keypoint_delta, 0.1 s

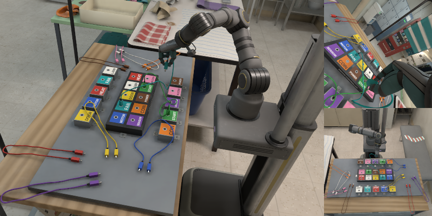R 66 542 934, 6 98 20, -97 1 23, 3, tips 14 28 105, 14 48 105, 5 38 52. Base. Camera 780, 6 63 77, 100 -9 0

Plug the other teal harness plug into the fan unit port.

R449503497496494528504494524t501514495i502486494m500500501 B500500500
